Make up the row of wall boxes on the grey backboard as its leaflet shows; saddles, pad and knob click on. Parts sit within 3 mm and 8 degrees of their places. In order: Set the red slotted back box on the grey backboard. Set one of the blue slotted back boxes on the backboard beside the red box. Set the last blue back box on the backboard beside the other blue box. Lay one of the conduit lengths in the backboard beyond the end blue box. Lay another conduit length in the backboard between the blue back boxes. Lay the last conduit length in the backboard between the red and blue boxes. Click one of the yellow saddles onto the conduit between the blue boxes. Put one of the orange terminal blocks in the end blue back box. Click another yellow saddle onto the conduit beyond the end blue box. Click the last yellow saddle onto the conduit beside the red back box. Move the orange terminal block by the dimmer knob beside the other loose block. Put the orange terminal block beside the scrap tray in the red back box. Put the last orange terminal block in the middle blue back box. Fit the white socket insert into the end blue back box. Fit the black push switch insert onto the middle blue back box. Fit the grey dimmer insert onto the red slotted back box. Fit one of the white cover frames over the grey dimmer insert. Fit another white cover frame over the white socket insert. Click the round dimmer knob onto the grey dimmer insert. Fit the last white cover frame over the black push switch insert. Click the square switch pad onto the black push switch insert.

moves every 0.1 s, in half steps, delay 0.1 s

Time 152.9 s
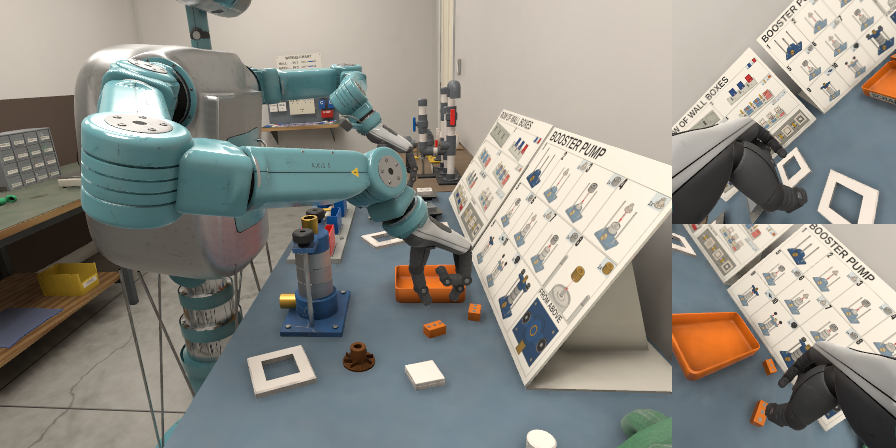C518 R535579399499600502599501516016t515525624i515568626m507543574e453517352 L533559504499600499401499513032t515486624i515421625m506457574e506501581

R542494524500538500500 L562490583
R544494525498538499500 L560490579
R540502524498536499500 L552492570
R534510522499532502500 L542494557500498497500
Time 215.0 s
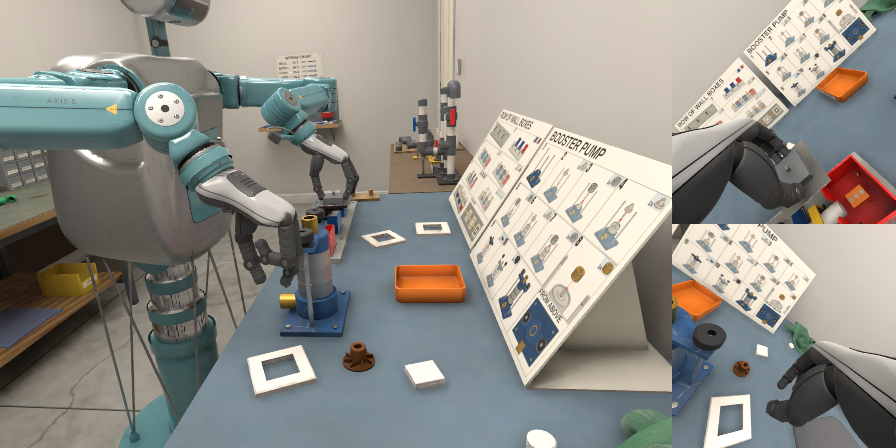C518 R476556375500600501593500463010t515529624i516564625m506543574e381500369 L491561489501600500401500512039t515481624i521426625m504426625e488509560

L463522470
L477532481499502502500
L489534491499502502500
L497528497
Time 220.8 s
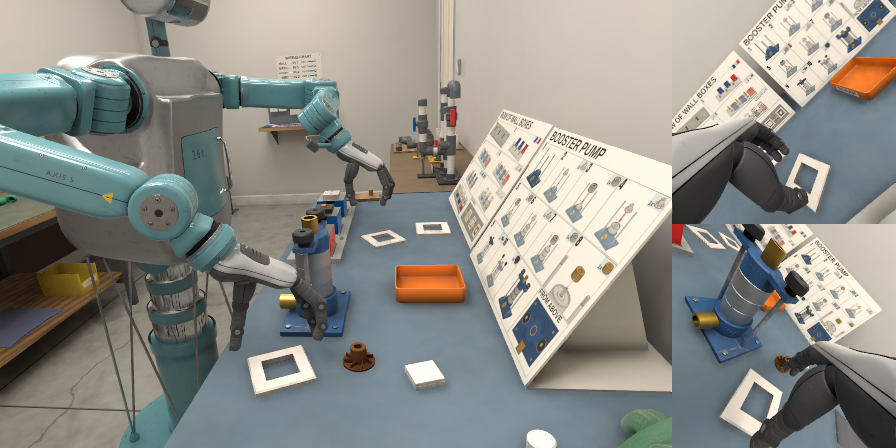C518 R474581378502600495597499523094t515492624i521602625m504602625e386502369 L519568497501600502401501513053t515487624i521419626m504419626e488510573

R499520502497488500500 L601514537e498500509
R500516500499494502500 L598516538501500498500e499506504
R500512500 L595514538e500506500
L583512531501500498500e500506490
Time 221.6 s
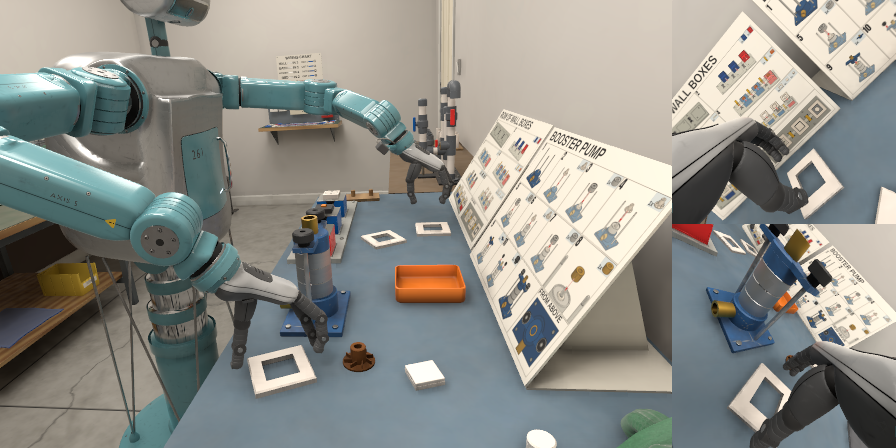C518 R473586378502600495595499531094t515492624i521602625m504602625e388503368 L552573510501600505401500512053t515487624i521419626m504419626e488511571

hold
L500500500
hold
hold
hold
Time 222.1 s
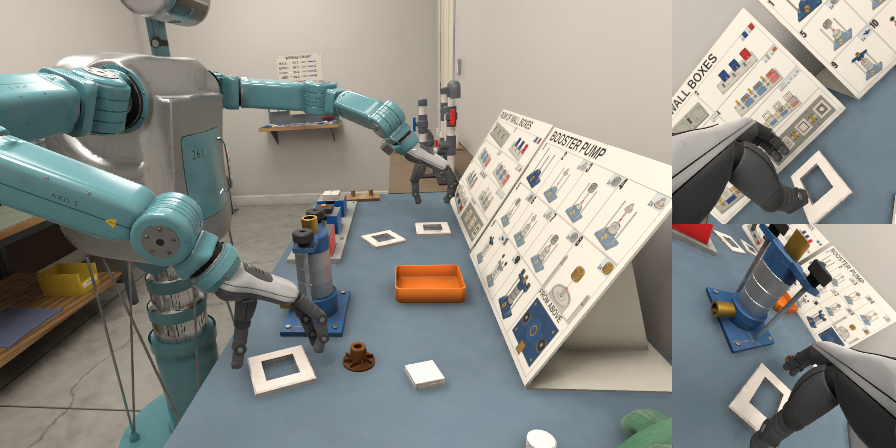C518 R474586378502600495595499530094t515492624i521602625m504602625e388503368 L554573511502600505401501512053t515487624i521419626m504419626e488512571

R500512500500498500500
R500524500
R502528501
R500522500501500498500
R499516502
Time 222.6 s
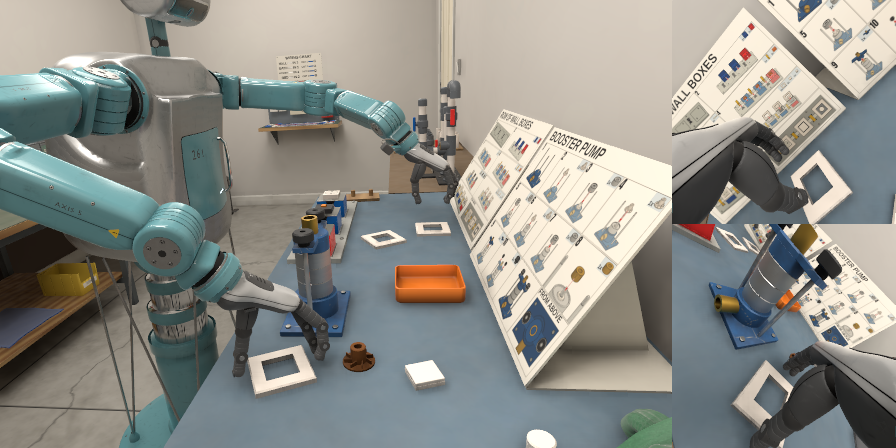C518 R474589378502600495595499531094t515492624i521602625m504602625e389504368 L554573511502600505401501512053t515487624i521419626m504419626e488512571

R500510500
hold
hold
hold
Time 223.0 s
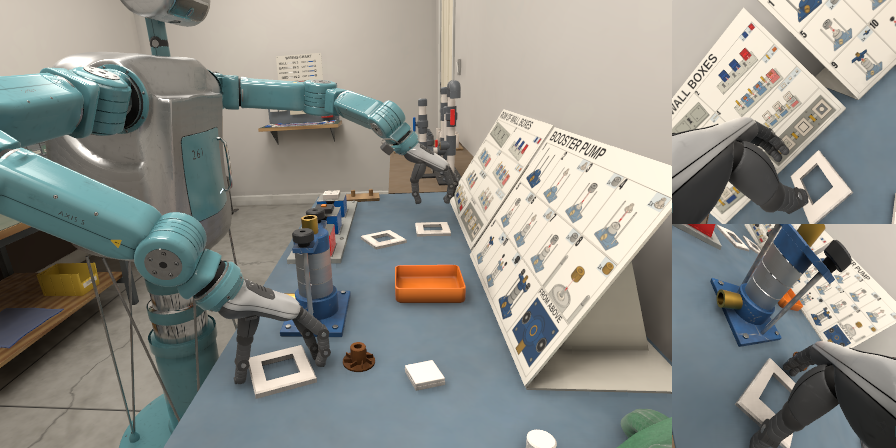C518 R474592378503600495595499531094t515492624i521602625m504602625e390504368 L554573511502600505401501512053t515487624i521419626m504419626e488512571

R500502500
Rt500502500i500497500m500497500
Rt500505500i500495500m500495500
Rm500495500
Rt500505500i500496500m500494500
Rt500506500i500496500m500494500
Rt500507500i500496500m500494500
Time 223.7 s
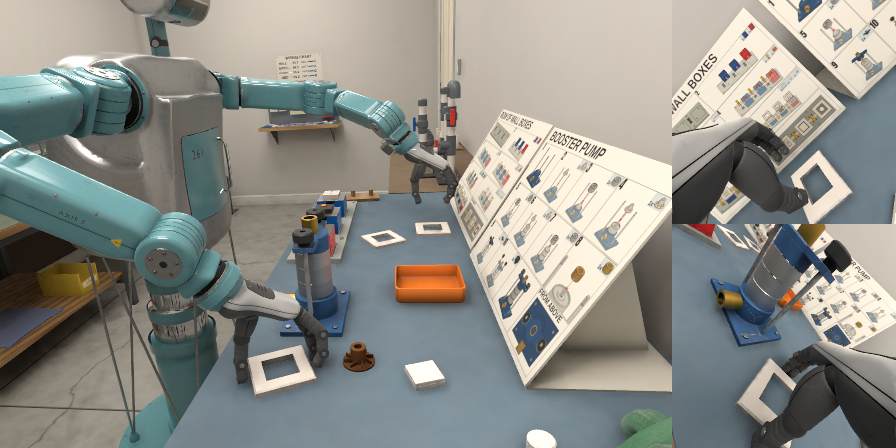C518 R474592378503600495595499531086t515495624i521596626m504597625e390504368 L554573511502600505401501512053t515487624i521419626m504419626e488512571

Rt500507501i500496500m500494501
Rt500507500i500495500m500495500
Rt500502501m500500501
Rt500505501i500499500m500499500
Rt501510501i500497500m500498500
R498504499
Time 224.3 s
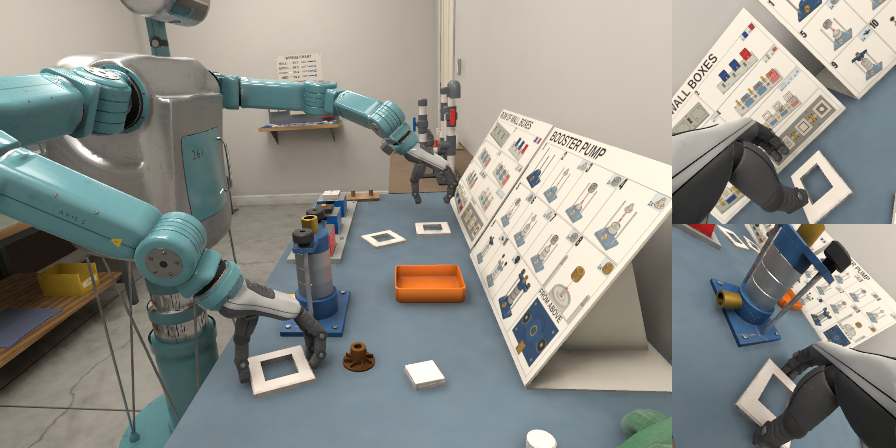C518 R474591378503600495595499531078t515499624i521592625m504592625e390504368 L554573511502600505401501512053t515487624i521419626m504419626e488512571

hold
Rm500497500
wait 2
R500482500
R500458500500502500500
R500430500500504500500
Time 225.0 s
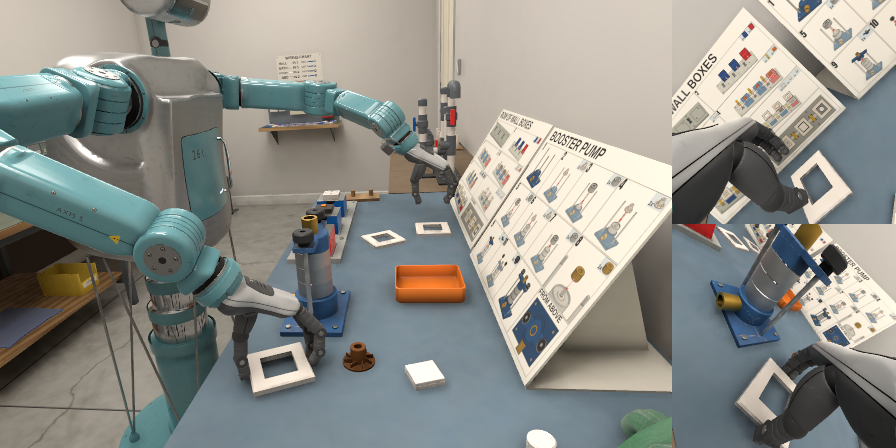C518 R474588378503600495595499531078t515500624i521593625m504593625e388503368 L554573510502600505401501512053t515487624i521419626m504419626e488512571

R502412501500506500500
R502400501500508500500
R500394500500508500500
R500392500500508500500t499508501i500495501
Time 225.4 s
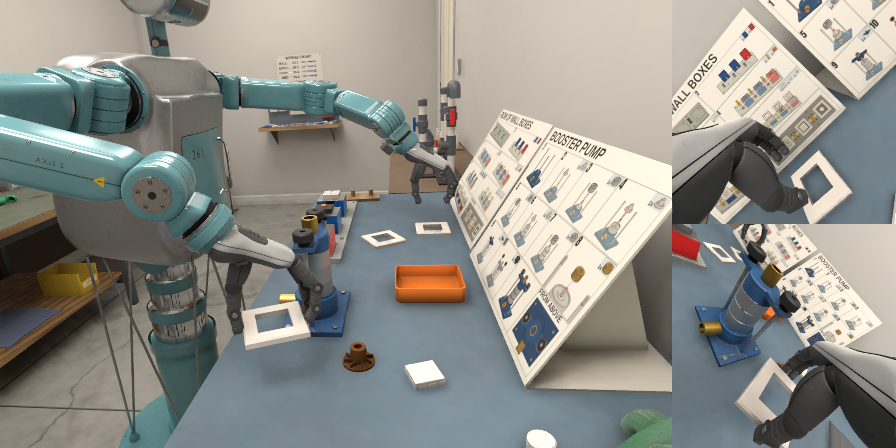C518 R474570378503600495596499527078t515500624i521593625m504593625e383500369 L554573511502600505401501512053t515487624i521419626m504419626e488512571

R500392503502508501500e481498505
R504400514502508501500
R509410528500506500500
R514428547500506500500
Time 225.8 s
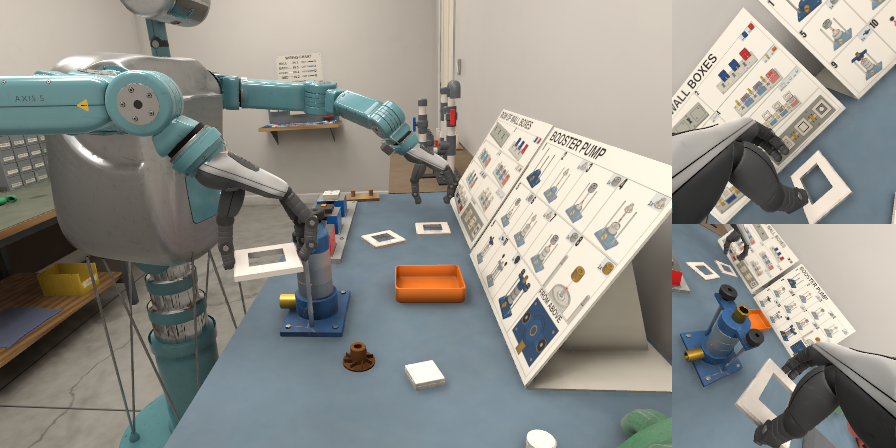C518 R474546381502600495598499521078t514500624i521592625m504593625e379498370 L554573511502600505401501512053t515487624i521419626m504419626e488512571

R517448565500508500500
R523472583500508500500
R529486598500508500500
R531496605500508500500
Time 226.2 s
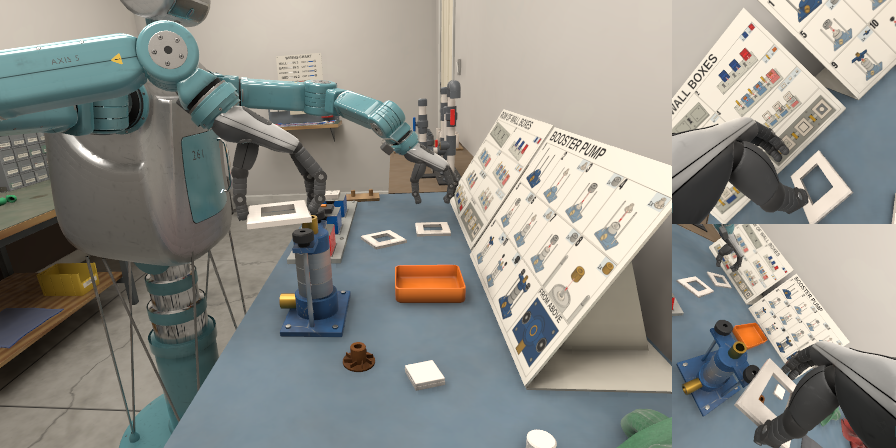C518 R479538397502600494599499515078t514500624i521592625m504593625e388499368 L554573511502600505401501512053t515487624i521419626m504419626e488512571

R530500606500508500500
R529500605503508500500
R529500605503508500500e609510511
R530500606500508500500
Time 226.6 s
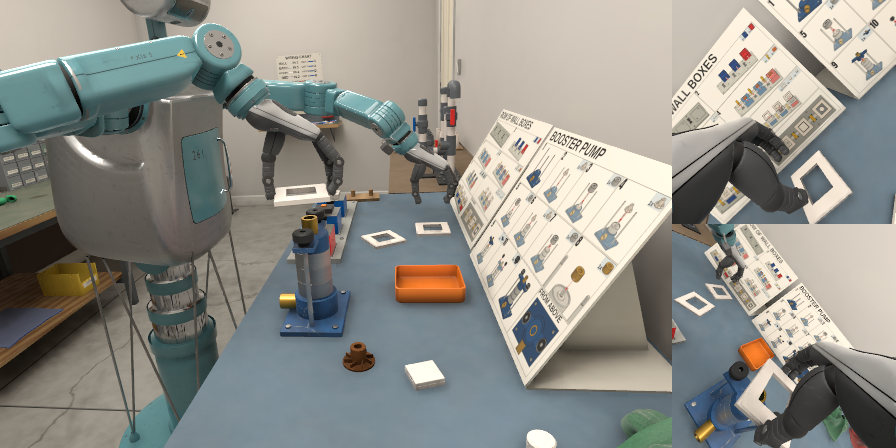C518 R485538420501600495600499509078t514500624i521592625m504593625e409503369 L554573511502600505401501512053t515487624i521419626m504419626e488512571

R529500608500508500500
R530502606500508500500
R529502605501508498500
R522508607501508498500e613504570
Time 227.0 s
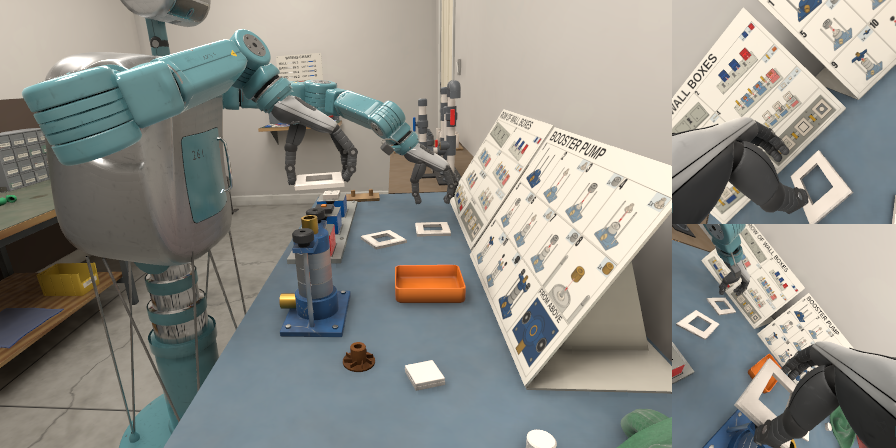C518 R491539442501600494600499503078t514500624i521592625m504593625e436505378 L554573511502600505401501512053t515487624i521419626m504419626e488512571

R513516608500508500500e605504580
R501530604500508500500e591512581
R489544596500508500500t501508501
R475556588500508500500
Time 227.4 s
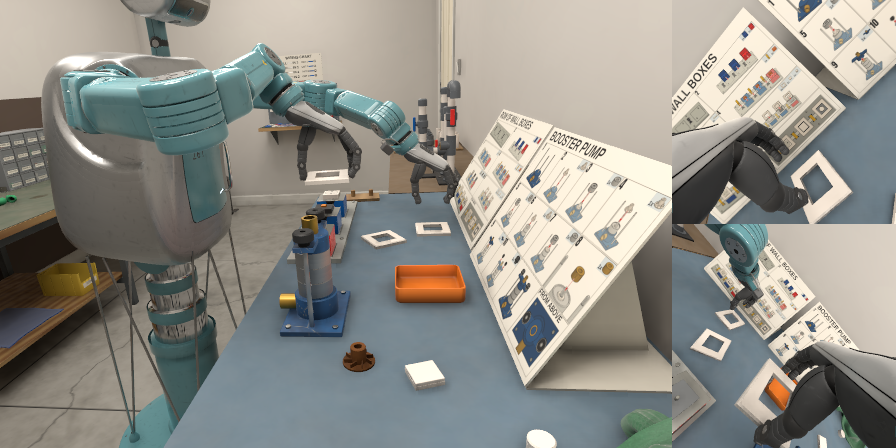C518 R492543461501600494600499498078t514500624i521592625m504593625e452506391 L554573511502600505401501512053t515487624i521419626m504419626e488512571

R468562582500508500500e553524578
R465568575502508501500e545502575
R469568565501506498500e536498570
R475566544500506500500e523518554
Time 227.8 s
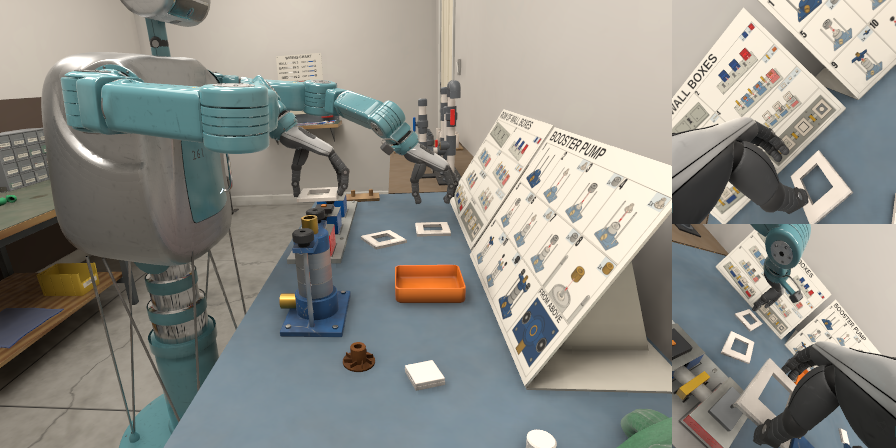C518 R485558479501600494600499491078t515500625i521592625m504593625e465510411 L554573511502600505401501512053t515487624i521419626m504419626e488512571

R483560527502506501500e511532534
R493550512502504501500
R499536504
R499524502
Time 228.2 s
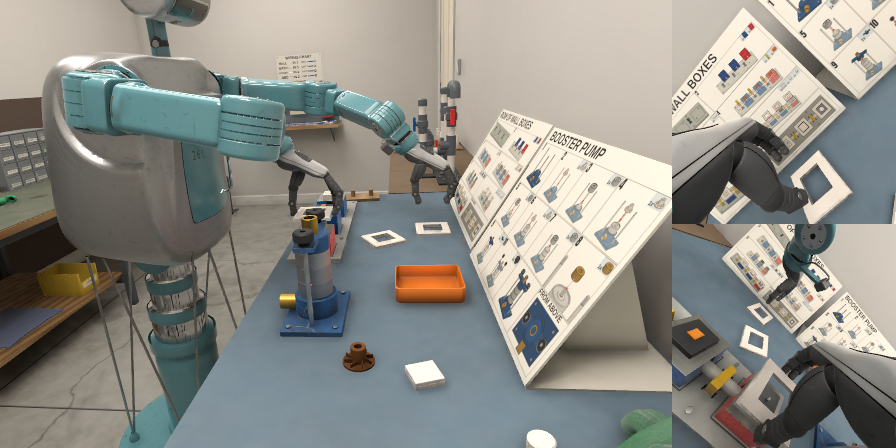C518 R483569483500600494599499488078t515500625i521592625m504593625e467516416 L554573511502600505401501512053t515487624i521419626m504419626e488512571

R499516502500500500500
R500508500
hold
hold
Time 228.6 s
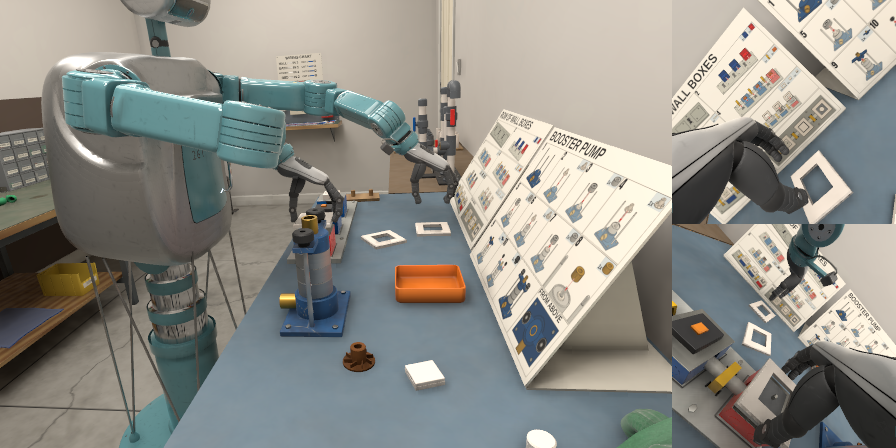C518 R483571483500600494599499488078t515500625i521592625m504593625e466517416 L554573511502600505401501512053t515487624i521419626m504419626e488512571

hold
R500502500
R500506497
R500508497
R501510498
R500510500499502502500
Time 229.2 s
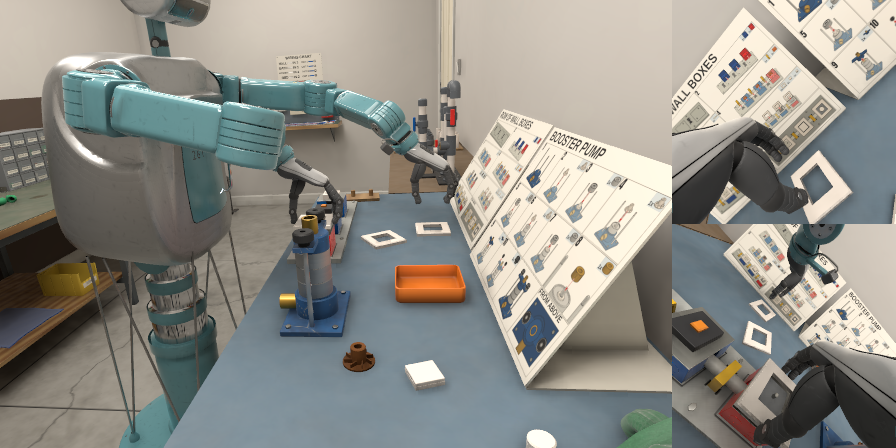C518 R483572483500600495599499488078t515500625i521592625m504593625e466518416 L554573511502600505401501512053t515487624i521419626m504419626e488512571

R500510500
R500510500
R500510500
R500510500498500499500
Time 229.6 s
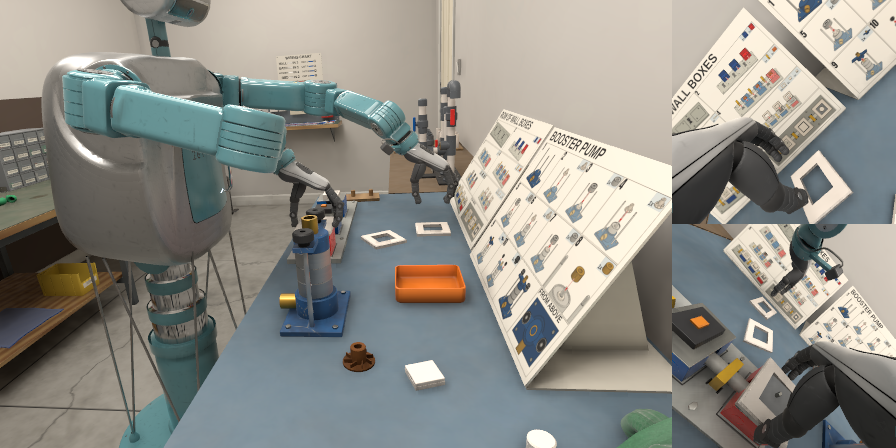C518 R483575483499600494599500487077t515500625i521593625m504592625e466519416 L554573511502600505401501512053t515487624i521419626m504419626e488512571

R500508500
hold
R500502500
hold
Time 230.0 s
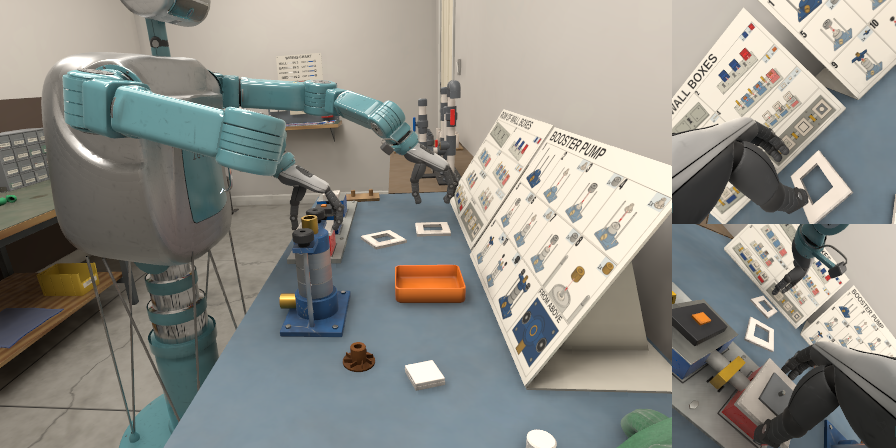C518 R483576483500600493599499487077t515500625i521592625m504592625e466520417 L554573511502600505401501512053t515487624i521419626m504419626e488512571

hold
Rt500504500i500498500m500499500
R500500500t500501500i500499500m500499500
Rt500499500i500501500m500501500
Rt500498500i500502500m500502500
Rt500498500i500503500m500503500
Rt500497500i500503500m500503500
Ri500504500m500505500
hold
R500488500 L500508500t500505500i500495500m500495500
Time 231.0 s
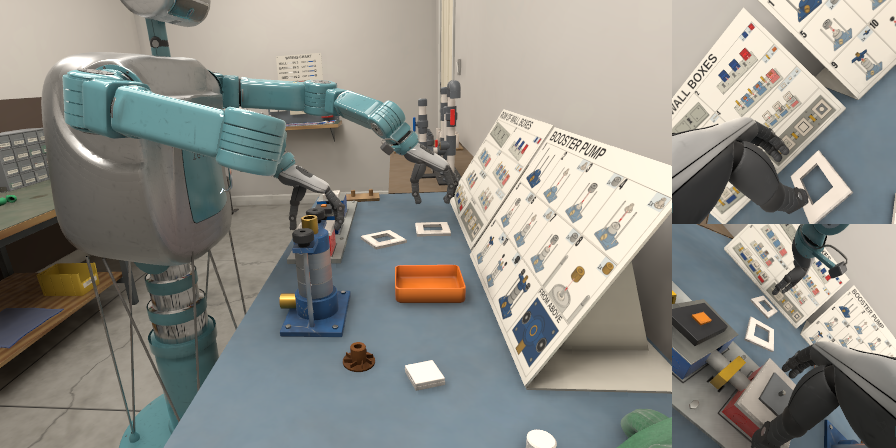C518 R483576483500600493599499487088t515495624i521598625m504598625e466520417 L554573511502600505401501512053t515487624i521419626m504419626e488512571

R500468500 L500524500t500510500i500489500m500489500
R503444493500502500500e505464491 L500538503t500515500i500485500m500485500
R509426482502504501500e504434483 L500542503t500516500i500484500m500484500
R519414467e496418466 L500540503t500512500
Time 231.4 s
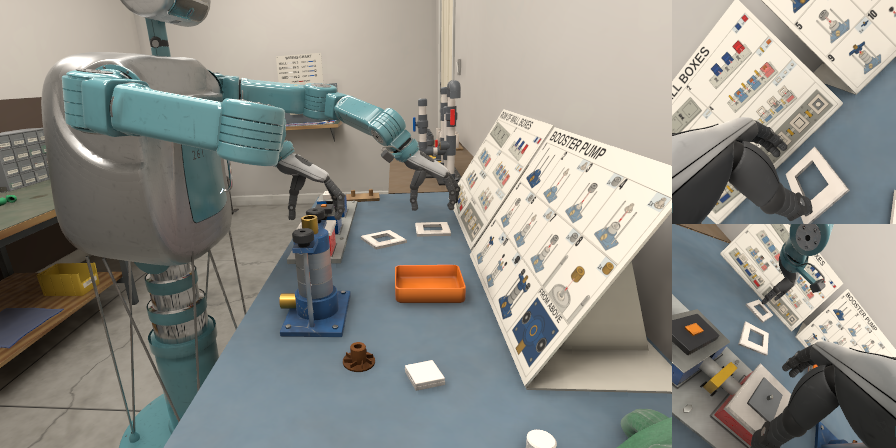C518 R484565481500600494599499486089t515495624i521599625m504599625e467512415 L554580511502600505401501512083t515502625i521403626m504404626e487515570

R527414450502504501500e482426449 L499532502
R533416437502506501500 L499524502
R534418432501508498500 L501512498
R532424425501506498500 L500508500
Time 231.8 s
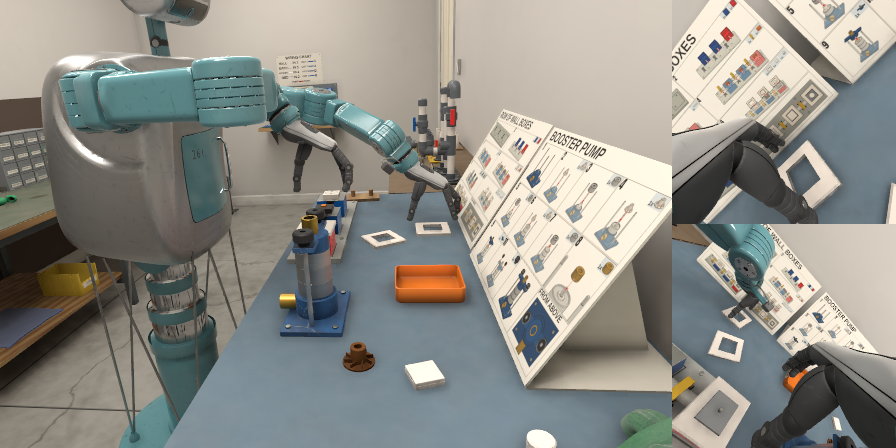C518 R490547469500600495598499482089t515495624i521599625m504599625e461499403 L554585511502600505401501512094t515508624i521398626m504399626e487518569

R530432419500506500500
R523444408500506500500
R513460400502506501500e428484427 L500500500
R504476393502506501500e418494426
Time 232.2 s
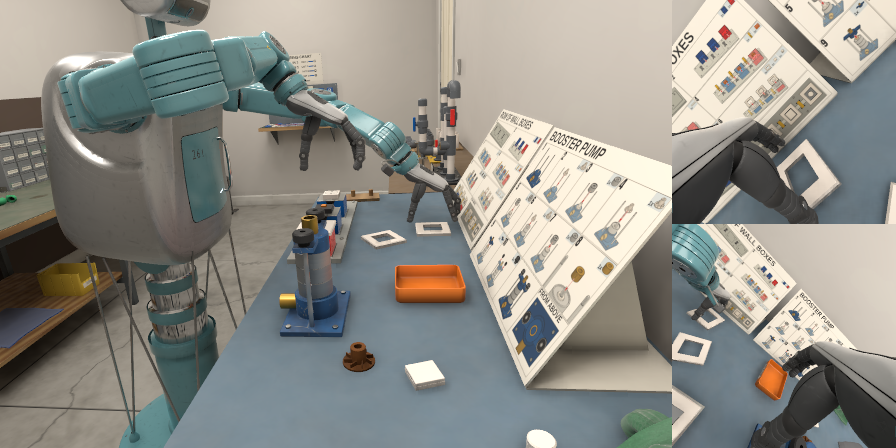C518 R495535450499600496597500478089t515495624i521599625m504599625e448494388 L554586511502600505401501512094t515508624i521398626m504399626e487518569

R498488388501506498500e410504433
R495496388501506498500e408520439
R492500388500506500500
R492502388500506500500
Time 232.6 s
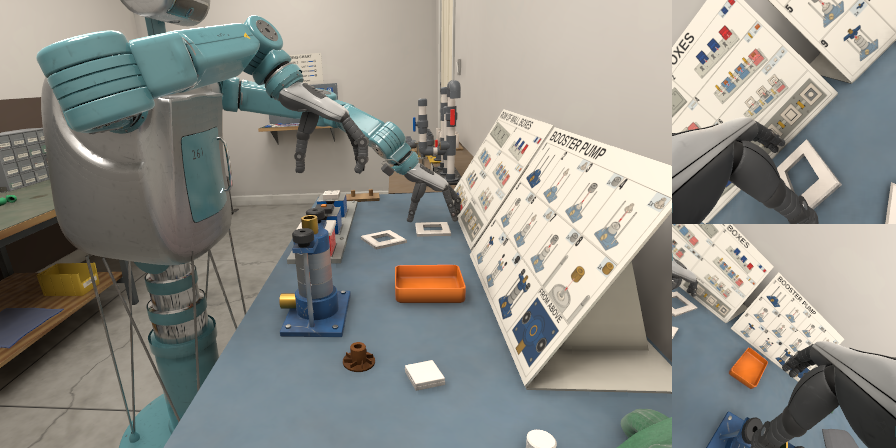C518 R494534430500600497597500474089t515495624i521599625m504599625e434496377 L554585511502600505401501512094t515508624i521398626m504399626e487518569

R492500388501506498500
R486508389503506500500
R480518391502508501500
R472530398500508500500
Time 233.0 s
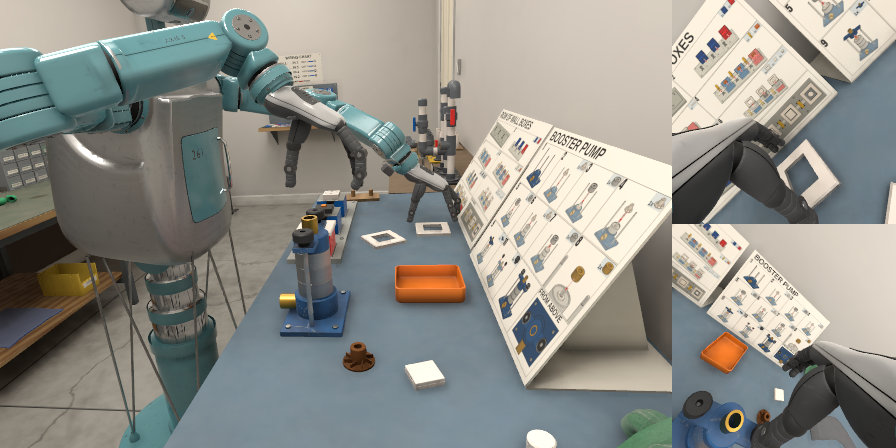C518 R491536404499600499595500469089t515495624i521599625m504599625e410500369 L554585511502600505401501512094t515508624i521398626m504399626e487518569

R466542406500506500500
R459554413500506500500
R453562421501506498500
R453562434501506498500
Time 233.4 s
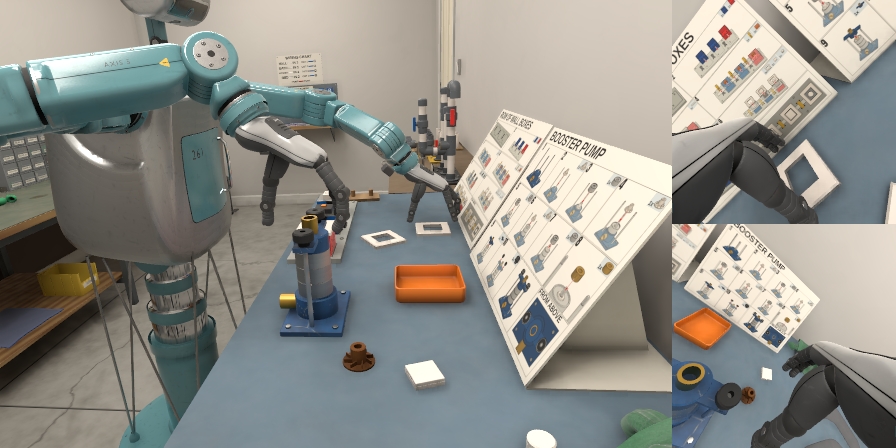C518 R483546385500600499594500465089t515495624i521599625m504599625e391501368 L554585511502600505401501512094t515508624i521398626m504399626e487518569

R459554446
R470542458500504500500
R480528471
R488516483
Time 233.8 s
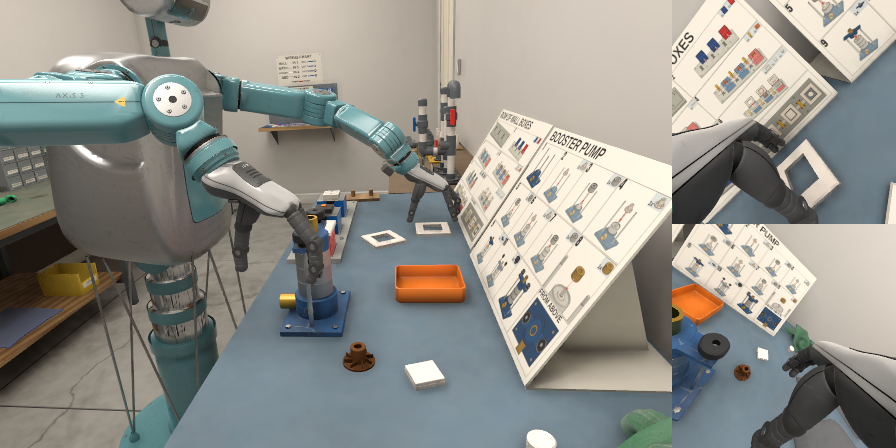C518 R476555376500600500593500463089t515495624i521599625m504599625e382500369 L554585511502600505401501512094t515508624i521398626m504399626e487518569

hold
R498502499
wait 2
L500512500
L500524500
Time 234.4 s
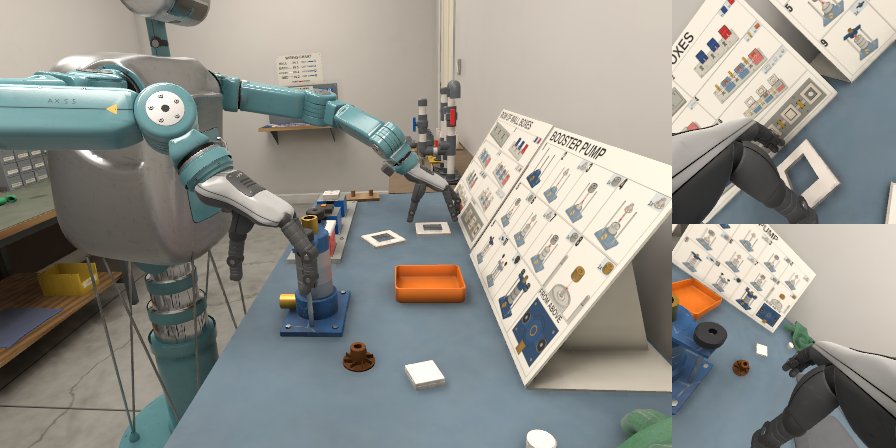C518 R475556375500600500593500462089t515495624i521599625m504599625e381500369 L554585511502600505401501512094t515508624i521398626m504399626e487518569

L500528500
L501522498
L498516499
L498510499
